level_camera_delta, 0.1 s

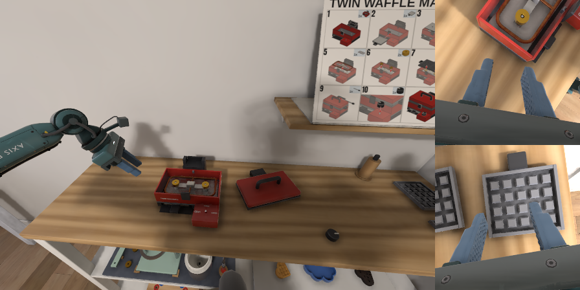R 714 438 251, 52 85 -4, 0 -5 -100, 52. L -262 367 388, 47 87 16, 32 0 -95, 36. Base. Head 4 36. Camera 523, 0 58 81, 100 0 0

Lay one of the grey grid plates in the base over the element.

R557504492503504496500 B500500500 E500501
